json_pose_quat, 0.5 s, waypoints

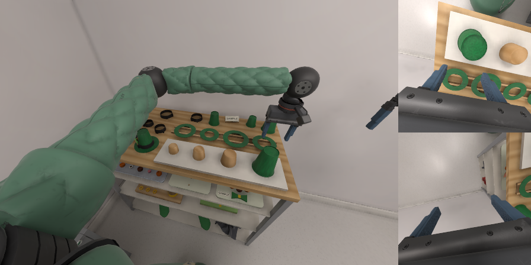R 637 -522 245, 0 0 -100, 0 100 0, 110. L 602 -179 169, -1 -1 -100, 1 100 -1, 73. Base. Head 14 39. Camera 143 14 518, 74 19 -64, 25 -97 -1
{"right": {"position": [0.637, -0.522, 0.245], "rotation": [0.001, 0.000, -1.000, -0.002], "gripper": 0.110}, "left": {"position": [0.602, -0.179, 0.169], "rotation": [0.003, -0.003, -1.000, 0.003], "gripper": 0.073}, "base": [0.000, 0.000, 0.000], "head": [0.249, 0.687]}

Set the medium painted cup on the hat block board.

{"right": {"position": [0.638, -0.523, 0.242], "rotation": [-0.002, 0.000, -1.000, -0.002]}, "left": {"position": [0.786, -0.219, 0.157], "rotation": [0.002, -0.003, -1.000, 0.001]}, "head": [0.251, 0.688]}
